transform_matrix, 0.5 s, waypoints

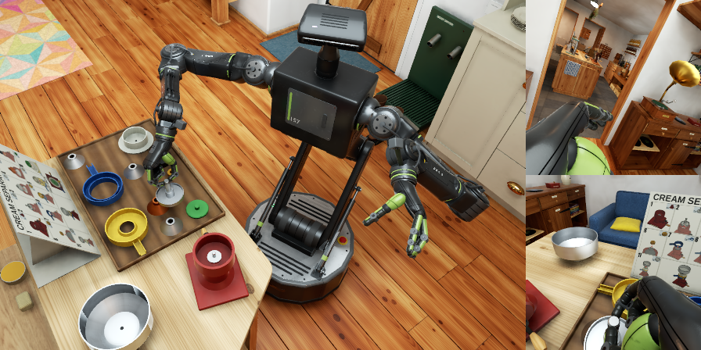R 471 -282 914, 18 52 -84, 94 -34 -1, 4, tips 18 33 106, 18 59 108, 7 44 65, -10 41 57, -21 41 52. L 445 367 1142, 89 -20 -41, -30 -93 -20, 96, tips 15 12 123, 21 -106 124, 4 -106 125, -13 -107 122, -28 -104 102. Base. Camera 1061 377 1965, -57 -31 -76, -52 85 3
right matrix: 0.291 0.939 0.185 0.471 0.784 -0.345 0.516 -0.282 0.548 -0.006 -0.836 0.914; gripper: 0.004; thumb: 0.018 0.033 0.106; index: 0.018 0.059 0.108; middle: 0.007 0.044 0.065; ring: -0.010 0.041 0.057; little: -0.021 0.041 0.052
left matrix: 0.345 -0.298 0.890 0.445 -0.302 -0.933 -0.195 0.367 0.889 -0.202 -0.412 1.142; gripper: 0.096; thumb: 0.015 0.012 0.123; index: 0.021 -0.106 0.124; middle: 0.004 -0.106 0.125; ring: -0.013 -0.107 0.122; little: -0.028 -0.104 0.102
base: 0.000 0.000 0.000

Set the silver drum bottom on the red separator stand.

right matrix: 0.415 0.870 0.267 0.572 0.730 -0.494 0.473 -0.222 0.543 -0.002 -0.840 0.962; gripper: 0.000; thumb: 0.018 0.038 0.104; index: 0.020 0.051 0.104; middle: 0.007 0.045 0.063; ring: -0.011 0.042 0.056
left matrix: 0.344 -0.298 0.891 0.446 -0.302 -0.933 -0.196 0.368 0.889 -0.201 -0.410 1.141
